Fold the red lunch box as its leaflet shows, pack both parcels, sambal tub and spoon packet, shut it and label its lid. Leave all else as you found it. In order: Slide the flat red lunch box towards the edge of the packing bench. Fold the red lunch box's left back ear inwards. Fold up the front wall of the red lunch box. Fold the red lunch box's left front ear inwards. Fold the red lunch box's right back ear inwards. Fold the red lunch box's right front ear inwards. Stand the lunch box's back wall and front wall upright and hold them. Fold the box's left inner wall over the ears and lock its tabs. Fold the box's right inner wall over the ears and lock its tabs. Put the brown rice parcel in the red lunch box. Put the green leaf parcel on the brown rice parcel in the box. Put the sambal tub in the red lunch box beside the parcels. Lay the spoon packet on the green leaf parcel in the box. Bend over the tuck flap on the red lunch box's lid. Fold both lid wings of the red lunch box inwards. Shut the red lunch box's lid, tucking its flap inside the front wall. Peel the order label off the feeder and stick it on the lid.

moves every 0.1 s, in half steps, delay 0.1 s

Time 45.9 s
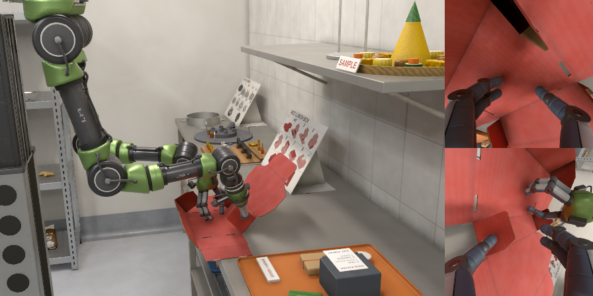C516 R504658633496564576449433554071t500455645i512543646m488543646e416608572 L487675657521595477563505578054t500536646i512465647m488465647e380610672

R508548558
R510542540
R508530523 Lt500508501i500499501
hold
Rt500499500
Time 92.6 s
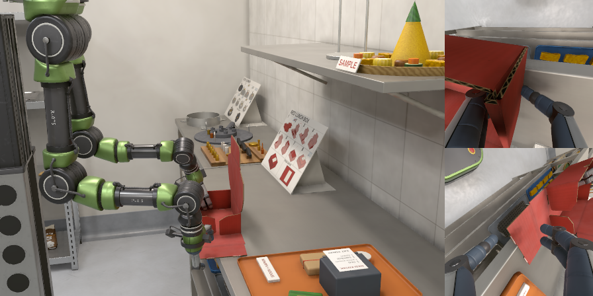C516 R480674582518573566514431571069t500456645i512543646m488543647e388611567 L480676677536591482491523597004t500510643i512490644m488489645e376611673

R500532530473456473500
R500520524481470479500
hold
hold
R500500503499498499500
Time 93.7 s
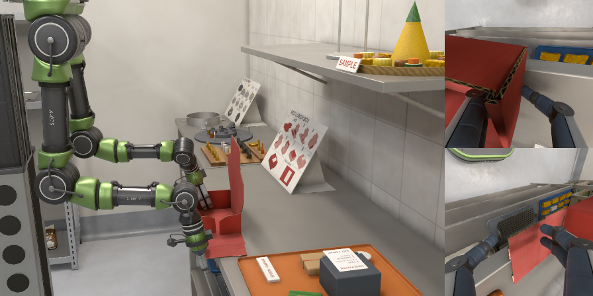C516 R480680587514580558484444581069t500456645i512543646m488543647e384610565 L480676677536591482491523597004t500510643i512490644m488489645e376611673

R493454537
R498428527
R500412524
R504406531
R507410543504500502500
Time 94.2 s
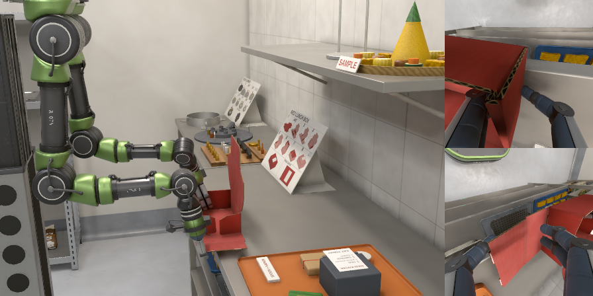C516 R479670594514580558484444581070t500456645i512543646m488543647e383610564 L480676677536591482491523597004t500510643i512490644m488489645e376611673

R512412551507498502500
R516418559511498503500
R520424566515498502500 L496514501
R521434573520496504500 Li500510497m500518490
R520446577524496505500 Lt500483492i500511497m500511496
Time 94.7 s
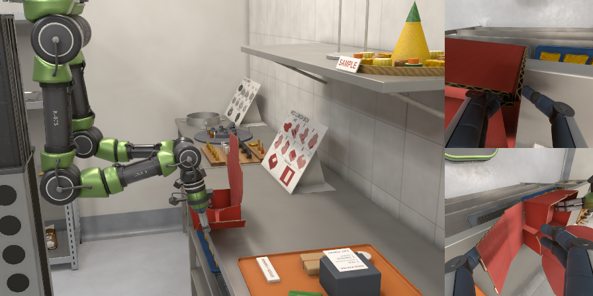C516 R481652604513577562484440578070t500455645i512543646m488543647e388611564 L480676677536591482491523597004t500512643i512490643m488491644e376611673

R515460584528494507500
R509474590531494507500t500502500
R502490591525496507500
R499502588520498504500t500503500
R497510571510498502500
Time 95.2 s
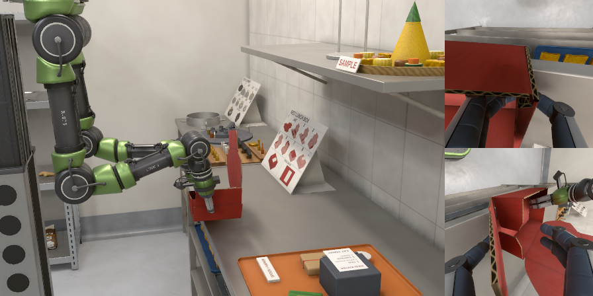C516 R484644621508565575485426566071t500454645i512543646m488543647e396611566 L480676677536591482491523597004t500512644i512491643m488491644e376611673

R495512548501500499500t500504501
R499504517499500499500
R502496487
R505494452
R509496418t500505500
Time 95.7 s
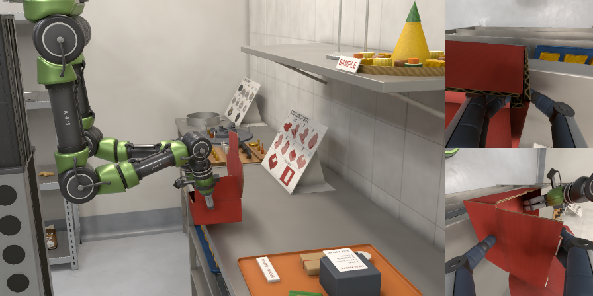C516 R484645629508564577485425564071t500455646i512543646m488543647e398611567 L480676677536591482491523597004t500512643i512491643m488491645e376611673

R511506394 Lt500484492m500512494
R513518384
R512536386
R510548396t500500499
R507546420t500498499 Lt500486494i500512496m500516493
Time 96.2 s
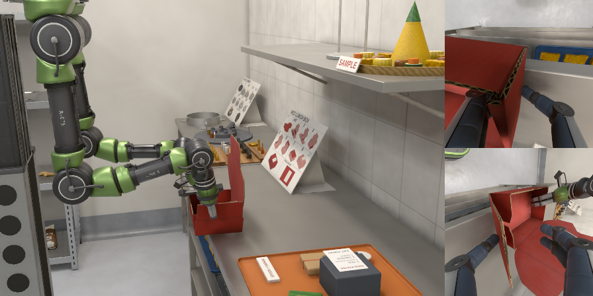C516 R487647609508563577485424563066t500459646i512543646m488543647e395611566 L480676677536591482491522597004t500510642i512490644m488489645e376611673

R505536444t500497500
R503520468
hold
hold
hold
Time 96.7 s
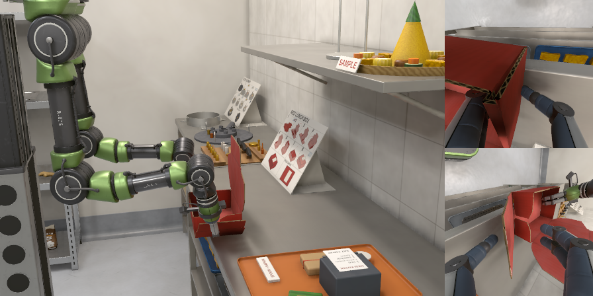C516 R488654597508563577485424563069t500456646i512543646m488543647e395611566 L480676677536591482491522597004t500510642i512490644m488489645e376611673

hold
R504494496t500508500i500491500m500492500 Lt500487494i500513495
R510488488t500512500i500488500m500488500
R521476475500498500500t500512500i500488500m500488500
R526470463t500512500i500488500m500488500
R525482447t500502500i500498500m500498500
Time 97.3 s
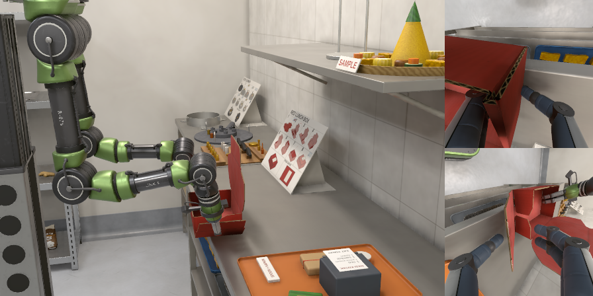C516 R490652595507563577484424563048t500467646i512532646m488532647e396611566 L480676677537591482491522597004t500510642i512490644m488489645e376611673

R519504438t500510498i500493499m500492499
R511528441t500505500i500495500m500495500
R508544449t500505500i500495500
R503558468t500501500i500499500m500499500
R500564489t500510497i500493498m500492498
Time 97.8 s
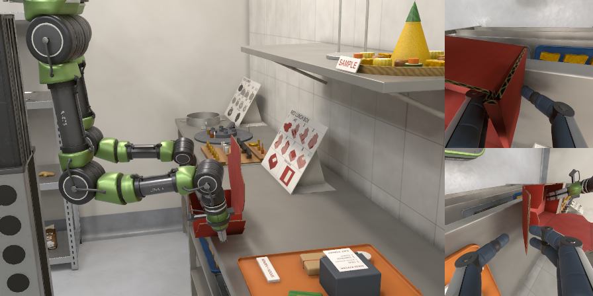C516 R493655583507563577484424563031t500476645i512524646m488524647e402611565 L480676677536591482491522597004t500510642i512490644m488489645e376611673

R495564518t500501500i500499500m500499500
R493554539t500499501 Lt500488495
R489532553
R489504559
R490478563t500499500
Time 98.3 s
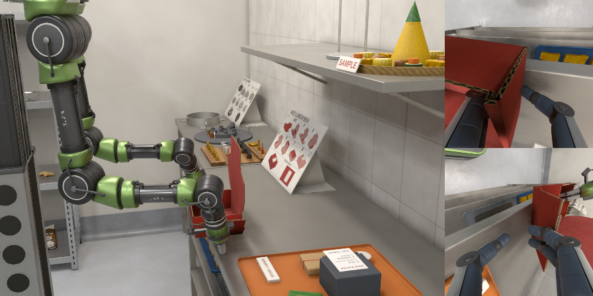C516 R493666588507563577484424563028t500477646i512523646m488523646e401611565 L480676677536591482491522597004t500510642i512490644m488489645e376611673

R492458565
R490452569
R489454573
R488464579 Li500514494m500516492
R490474583
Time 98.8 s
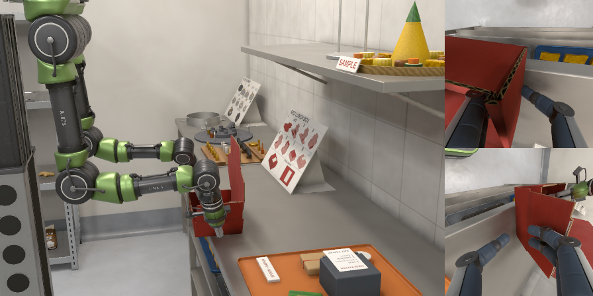C516 R491658602507563577484425564029t500476646i512523646m488523647e398611566 L480676677537591482491522597004t500510643i512490644m488489645e376611673

R488486584496500498500
R488494584490500498500
R487502577483502497500
R488510566476504495500i500501501
R490520551469504493500
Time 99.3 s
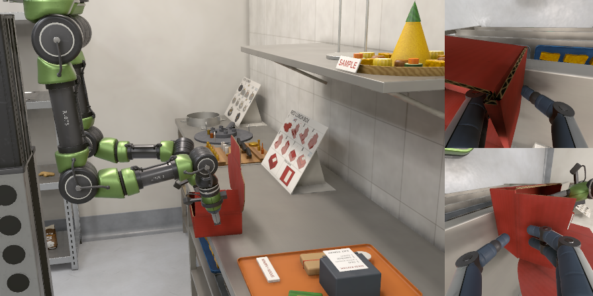C516 R489656618508568573484429568028t500476646i512520645m488523647e398611566 L480676677537591482491522597004t500510643i512490643m488489645e376611673

R491526538464506490500
R493530531459506491500i500506503
R495530524459506491500i500507503
R495528518456506491500 Lt500489496
R495528515456506491500
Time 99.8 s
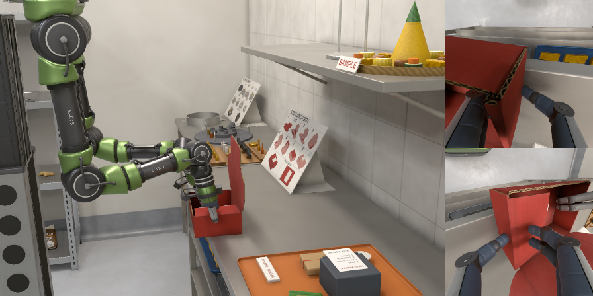C516 R488661624515584553483450585032t500475646i512525648m488523647e400611568 L480676677537591482491522597004t500511643i512490643m488489645e376611673

R495528513455506493500
R497530508455506493500i500499500
R497534506458504493500t500503500i500498499
R497538503462504494500i500496499
R499536501472504496500t500504500i500496499
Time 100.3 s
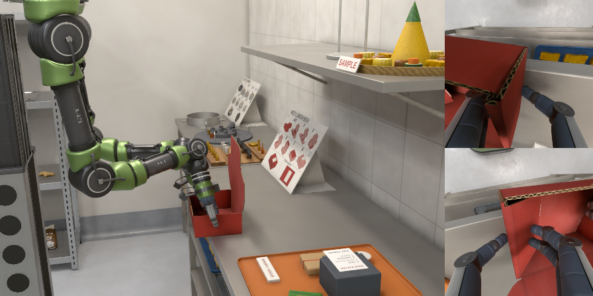C516 R487667625522594524485479596033t500474646i512527648m488523647e405610574 L480676677537591482491522597004t500511643i512490643m488489645e376611673

R500528500482502498500t500504499i500496499
R499520499489500500500i500495499
R499512499494500500500
Rt500503499i500496499
Ri500496499
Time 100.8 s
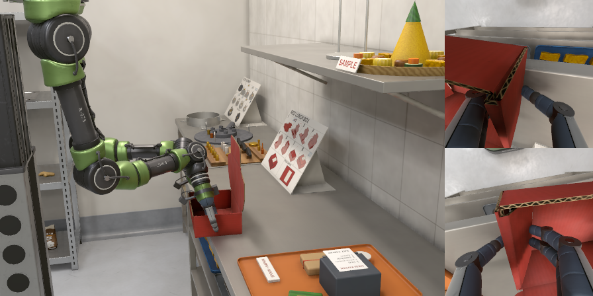C516 R487671625524596514486490598030t500476645i512524647m488523647e408609577 L480676677537591482491522597004t500511643i512490643m488489645e376611673

hold
Li500515493m500517492
R499504499t500501500i500500501m500495500
R499506496499500501500t500499500
R499508493496500501500m500495500
R499510490t500504499i500496499m500498499
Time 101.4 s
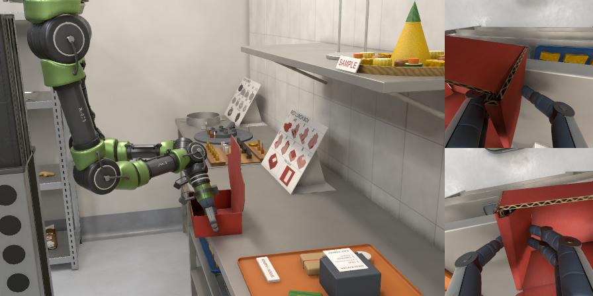C516 R487671625524596513486490598030t500475645i512524647m488521647e408609577 L480676677537591482491522597004t500511643i512490643m488490645e376611673

R500510489494502500500t500513496i500490497m500491497
R500508489494502500500t500521492i500484494m500485494
R500506489t500519492i500484494m500484494
R500506489494500500500t500517493i500483494m500483494
Lt500490497
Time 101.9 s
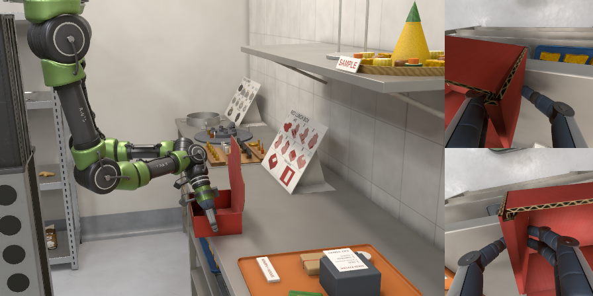C516 R488672624524596510486493599019t500483643i512520645m488518645e408609577 L480676677537591482491522597004t500511643i512490643m488489645e376611673

R500506492t500515494
R499506490500500500500m500483494
R500504489507500502500
R500504489514498503500
R499502487521498505500
